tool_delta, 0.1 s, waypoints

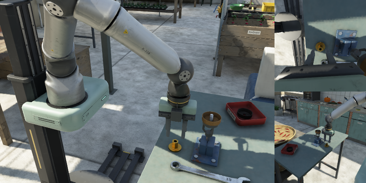R 118 512 645, 0 100 0, 97 0 -23, 38. Camera 576, -1 48 88, 100 2 0

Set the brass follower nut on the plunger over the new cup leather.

R500500504500500501500
